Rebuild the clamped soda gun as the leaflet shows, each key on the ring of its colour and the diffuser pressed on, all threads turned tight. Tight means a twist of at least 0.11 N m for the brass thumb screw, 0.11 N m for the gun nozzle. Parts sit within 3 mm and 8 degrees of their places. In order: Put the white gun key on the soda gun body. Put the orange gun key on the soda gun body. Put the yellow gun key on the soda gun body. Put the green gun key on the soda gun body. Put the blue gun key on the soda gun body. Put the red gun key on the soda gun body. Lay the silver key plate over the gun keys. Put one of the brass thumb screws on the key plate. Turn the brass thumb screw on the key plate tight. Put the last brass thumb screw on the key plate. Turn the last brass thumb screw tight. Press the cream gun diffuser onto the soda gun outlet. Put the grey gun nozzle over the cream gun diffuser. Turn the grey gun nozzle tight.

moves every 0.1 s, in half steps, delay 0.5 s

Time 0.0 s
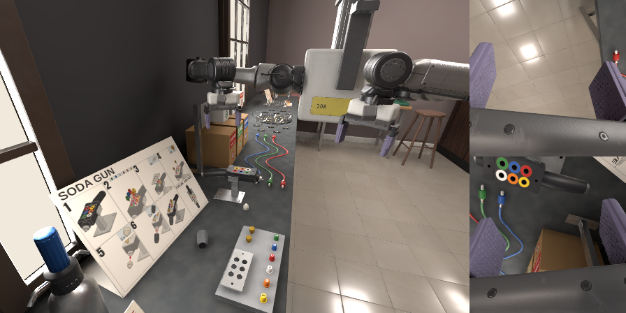C525 R492558434502600495402501478094e459519511 L581554377495600500430496571094e664517367

hold
R500496500 L500496500
R500488500e500488500 L500488500e500488500
R500476500e500474500 L500476500e500476500
R500466500e500462500 L500466500e500464500
R500456500e500460500 L500458500e500458500
R500448500e500462498 L500448500e500452500
R500450500e500462498 L500448500e500454500
R500456498e500460498 L500456500e500458500
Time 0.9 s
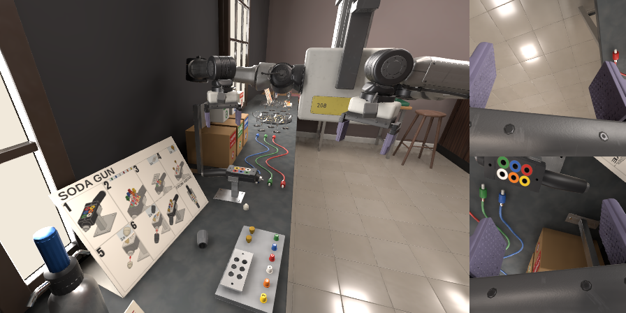C525 R492556434502600495402501478094e459518511 L581552378495600500430497571094e664516367

R500460500e500458500 L500462500e500460500
R500464500e500460500 L500464500e500462500
R500462500e500460500 L500460500e500460500
R500460500e500460500 L500458500e500458500
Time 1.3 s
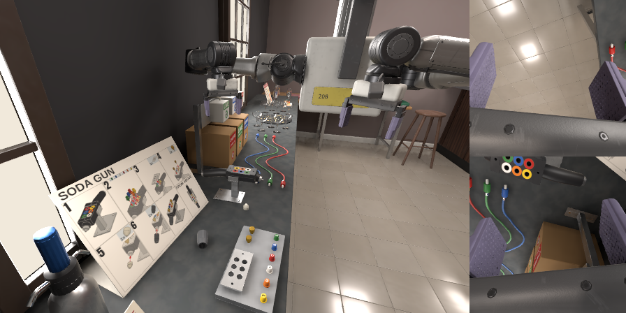C525 R492546434502600495402501478094e459510511 L581541378495600500430496571094e664507367

R500458500e500460500 L500458500e500458500
R500458500e500458500 L500460500e500460500
R500458500e500458500 L500458500e500458500
R500460500e500458500 L500460500e500460500
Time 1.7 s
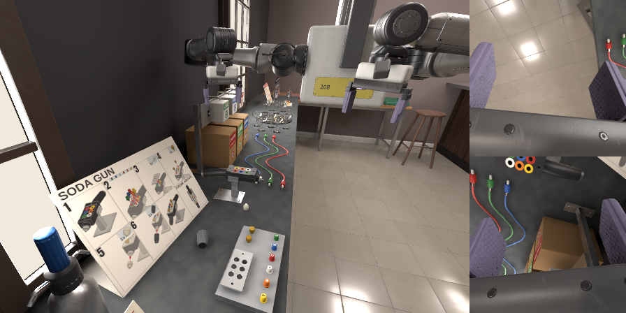C525 R492537434502600495402501478094e459501511 L581533378495600500430496571094e664498367

R500458500e500458500 L500460500e500458500
R500458500e500458500 L500460500e500458500
R500460500e500458500 L500458500e500458500
R500464500e500456500 L500464500e500462500
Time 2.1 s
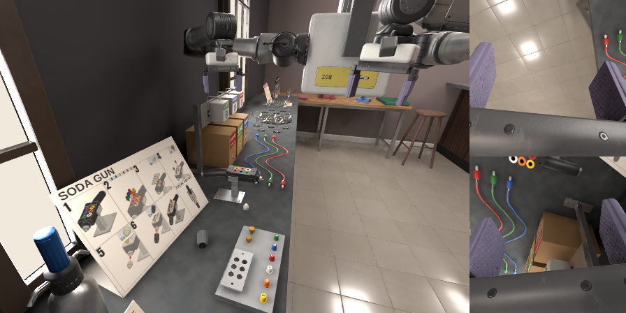C525 R492528434502600495402501478094e459492511 L581523378495600500430497571094e664489367

R500472500e500456502 L500474500e500468500
R500486500e500474502 L500486500
Re500494500
hold
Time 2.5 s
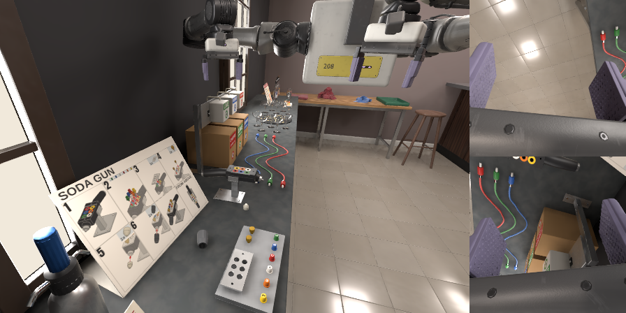C525 R492519434502600495402501478094e459482511 L581514378495600500430497571094e664479367

hold
hold
hold
B500500498
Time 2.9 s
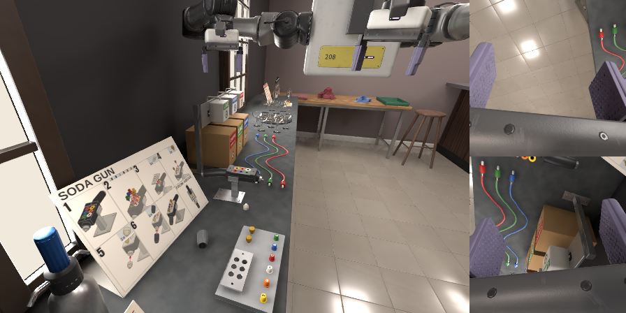C525 R492514434502600495402501478094e459474511 L581509378495600500430496571094e664473366

B501500493
B501500485
B502500476
B503500468
B504500460
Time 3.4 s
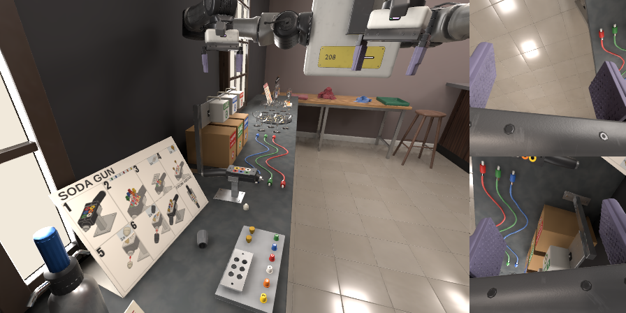C525 R492514434502600495402501478094e459474511 L581509378495600500430497571094e664473366

B504500453
B505501446
B506501440
B506501435
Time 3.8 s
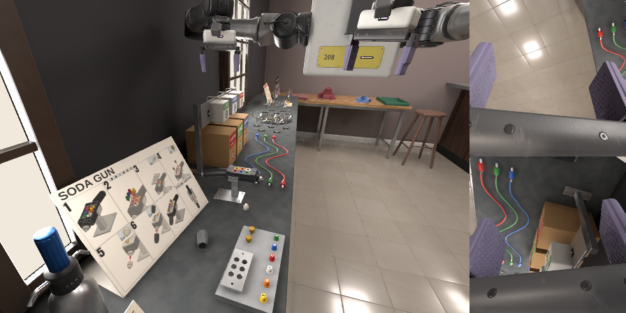C525 R489514440502600495401501484094e461474517 L575509379495600500434496575094e659473364

B506502430
B507502426
B508502423
B508503421
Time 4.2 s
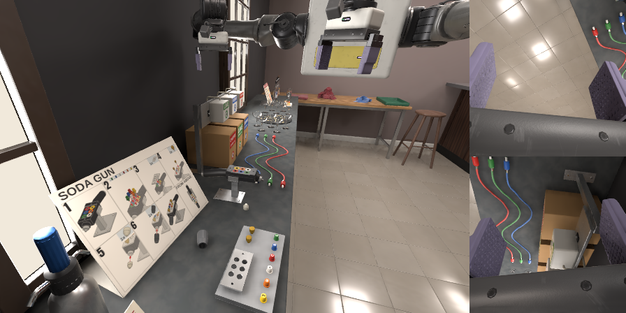C525 R483514457501600495400501499094e466474536 L559509383495600501446497584094e641473356

B507504419
B507504419
B507504420
B506505421
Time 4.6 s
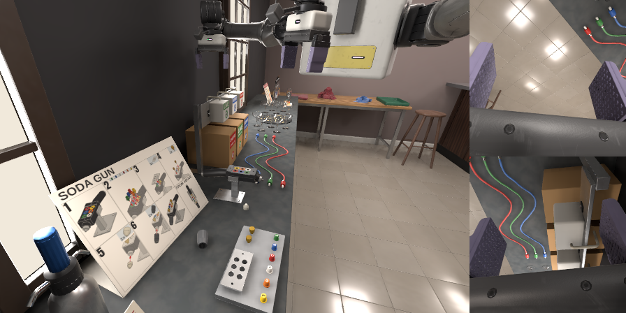C525 R479514482500600495402501521094e480474563 L538509394496600502466497594094e612473350

B505505423
B505505426
B505505431
R500500500 B504505435
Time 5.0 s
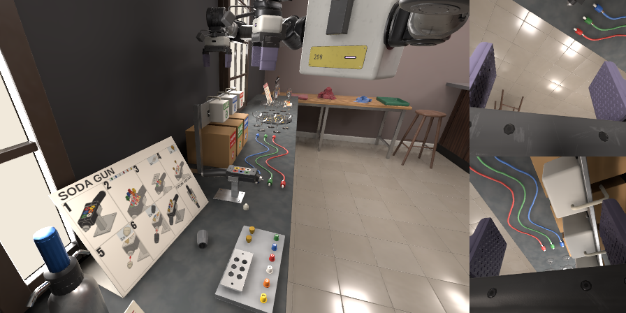C525 R483514510499600495410501544094e503474588 L517509410496600503490496599094e579473350

B503505440
B503504446
B503504453
B502503461
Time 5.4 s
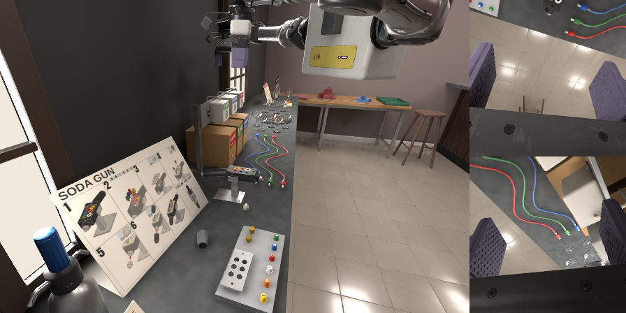C525 R493514535497600495423501564094e531474607 L504509430497600504514496599094e549473357

B501502469
B500502477
B500501485
B501501493
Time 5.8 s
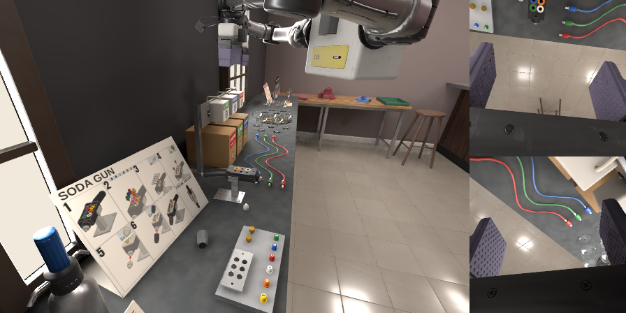C525 R505514552497600496436501576094e557474616 L497509447498600504531497595094e527473367

hold
hold
hold
hold
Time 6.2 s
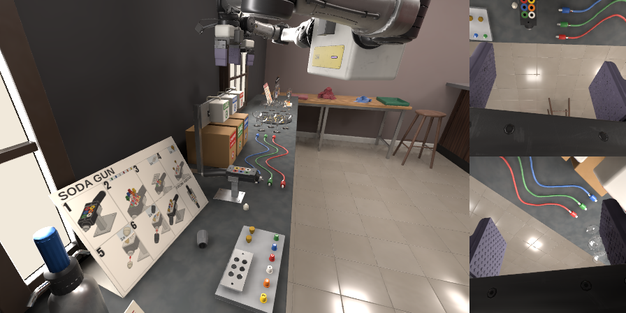C525 R513514560496600496443501582094e571474619 L495509455498600504539497592094e517473374

hold
L500504500502500498500
L502510502506502496500
L504516504510506494500e504512488
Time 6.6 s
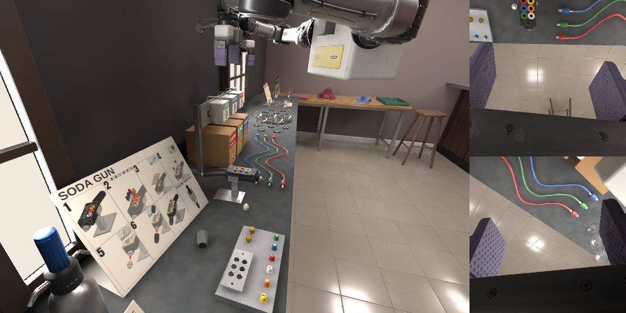C525 R513514560496600496443501582094e573474619 L495509455498600505540497592094e516473375

L506524506514508490500e506510484
L506532506520508488500e508518480
L508536508526508486500e510524478
L510540510530508486500e512530472
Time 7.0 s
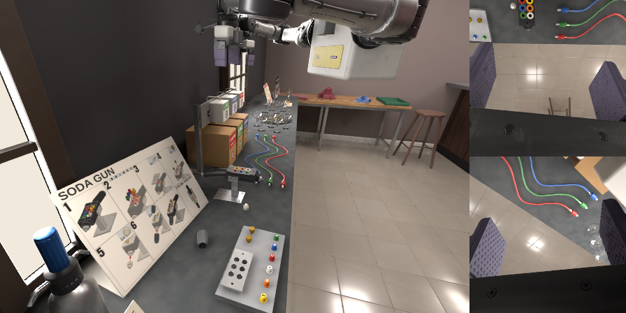C525 R513514560496600496443501582094e573474619 L495510456499600506540495592094e516473375

L508542510534506486500e516532468
L508544510538504486500e520538464
L504546510544502488500e524544462
L502548508546498490500e528542458
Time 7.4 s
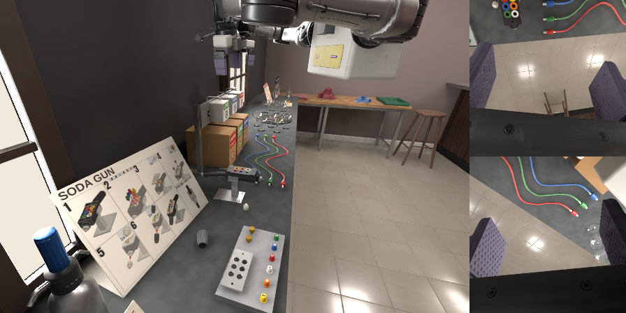C525 R513514560496600496443501582094e573474619 L496516457508598518544480587094e517476372

L496546502548492494500e532544458
L488546496548484498500e538546454
L480550488546476502500e540542456
L474556478542470506500e544544456
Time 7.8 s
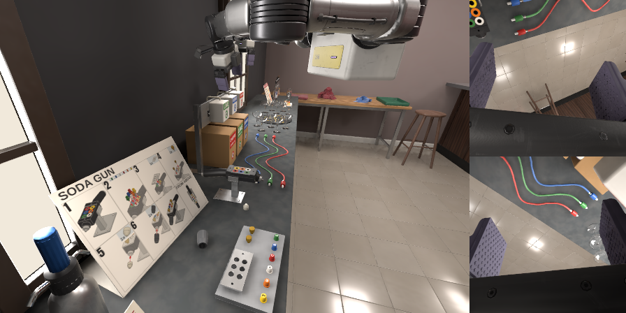C525 R513514560496600496443501582094e573474619 L498525459519588543544453576094e520483365

L468560464536464510500e548546458
L464568448528456512500e552542458
L462576432520450516500e556534456
L466584414510446516500e558534460
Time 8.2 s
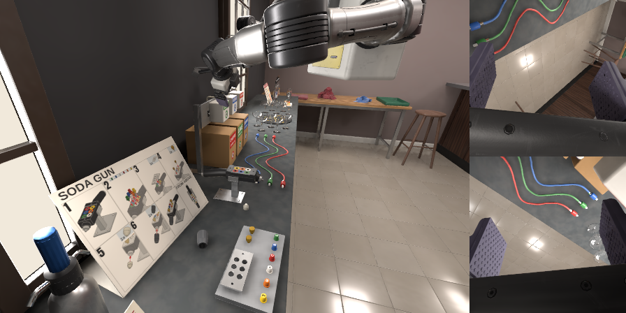C525 R513514560496600496443501582094e573474619 L496536459517566573536427558094e527493356

L472594398498444516500e558528462
L482600382488444514500e558524464
L496604370480444512500e560520466
L514606360470446508500e560516468
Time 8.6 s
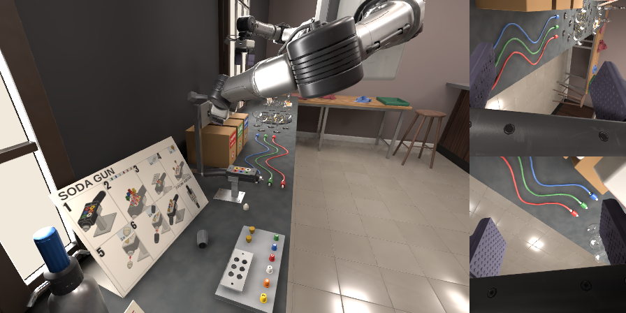C525 R513514560496600496443501582094e573474619 L489550450488546588527416547094e537503347

L530602356462450504500e556512472
L546598354456454500500e554508474
L558588356454458496500e550504478
L570578362454464492500e546502480
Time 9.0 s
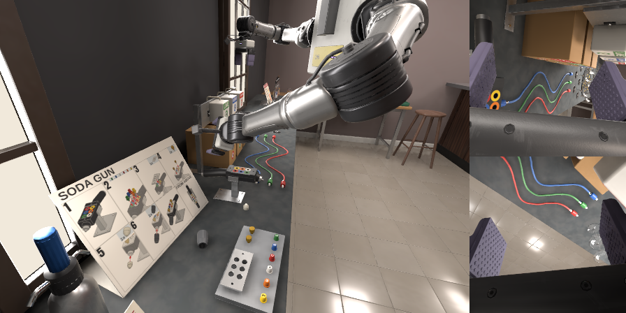C525 R513514560496600496443501582094e573474619 L484571426448545573515421559094e550509338

L576566370454470490500e544500482
L578554382456474488500
L578542396460478486500
L572532412466482486500
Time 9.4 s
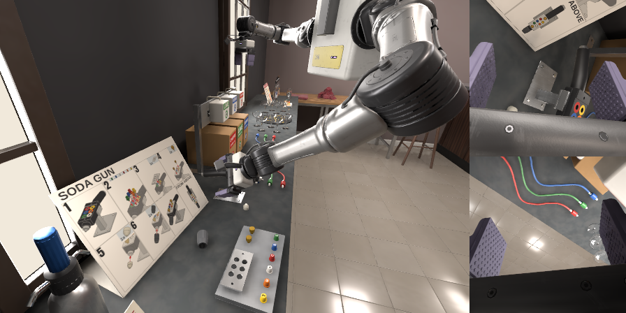C525 R513514560496600496443501582094e573474619 L492593394427559534490442581094e563513331

L564524428470486488500
L550516444476490490500
L538510460484492490500
L524506474490494494500
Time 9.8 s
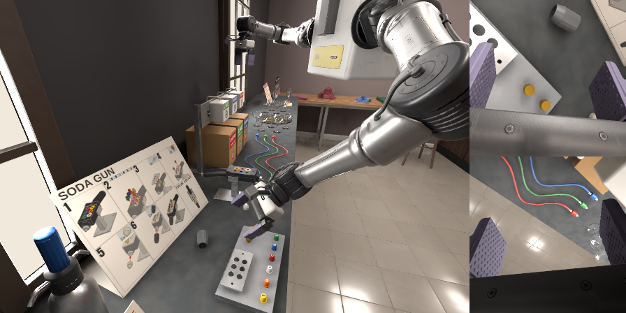C525 R513514560496600496443501582094e573474619 L509607366429570495468474591094e573513327

L510502490494498498500
hold
hold
hold
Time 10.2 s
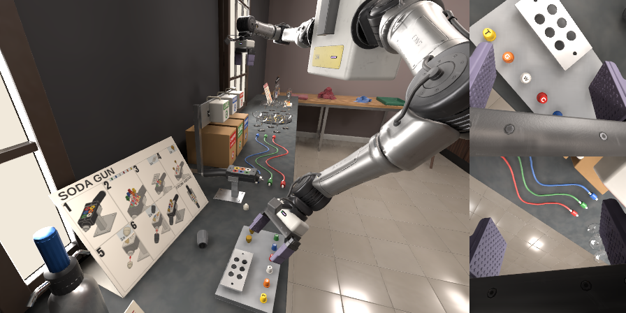C525 R513514560496600496443501582094e573474619 L522612351437573474457496590094e579512325

hold
L498508500500500500460
L498516500500500500460
L498522502502500500460
L498526502
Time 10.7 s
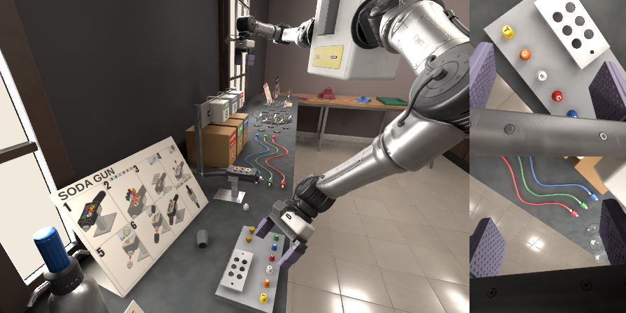C525 R513514560496600496443501582094e573474619 L524612349439573470456500590094e580512325

L498526500500500500460
L498526500500500500460
L498522500500500500460
L500518500500500500461
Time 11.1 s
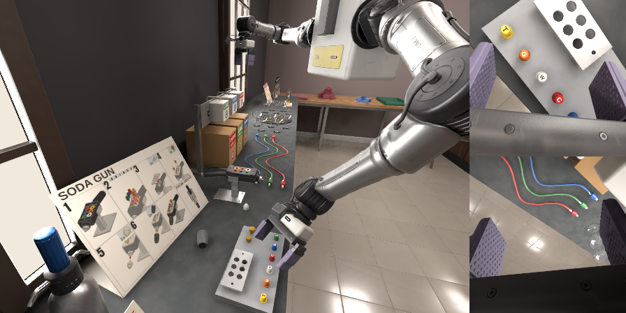C525 R513514560496600496443501582094e573474619 L524615349439573470456500590094e579513326

L498510500
hold
L500500500
hold
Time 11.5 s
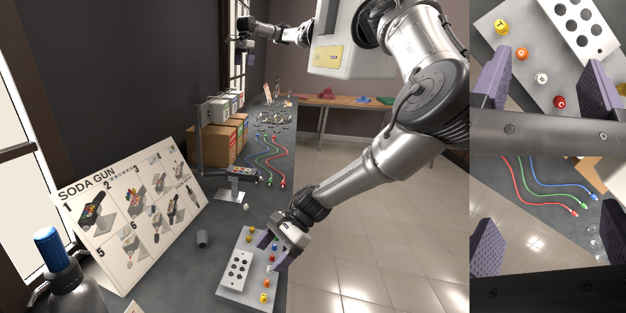C525 R513514560496600496443501582094e573474619 L523620349439573470456500590061e577517328

hold
L500510500
L500522500
L502528500
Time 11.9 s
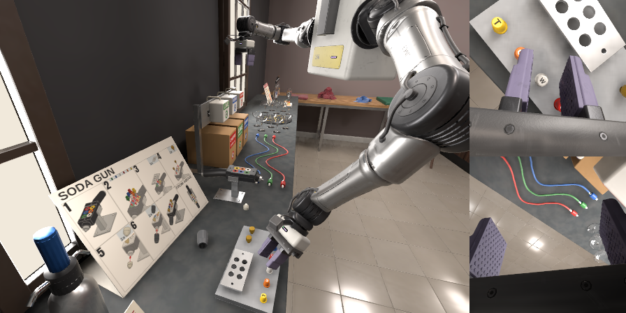C525 R513514560496600496443501582094e573474619 L523622349439573470456500590026e577518329

L502526500
L500516500
hold
hold
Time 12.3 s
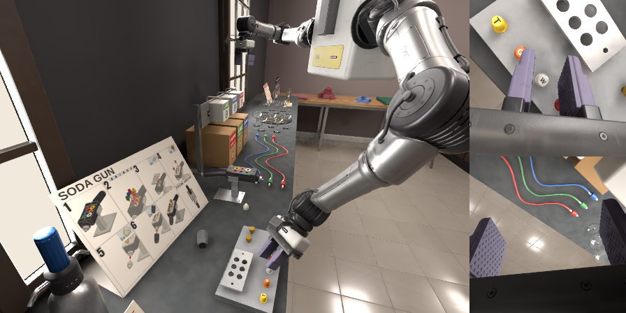C525 R513514560496600496443501582094e573474619 L523624349439573470456500590026e576519329

L502500500500498498481
hold
L500500500500500500500
hold
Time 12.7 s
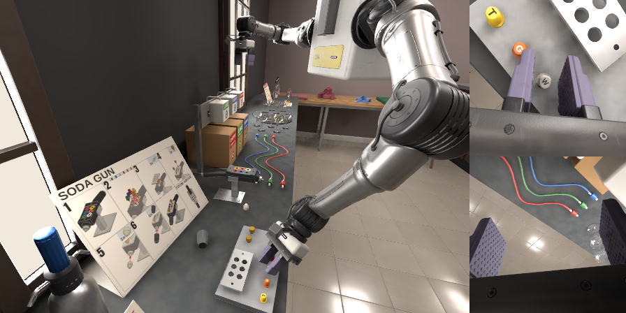C525 R513514560496600496443501582094e573474619 L523628349439573470456500590026e575523331

hold
hold
hold
hold
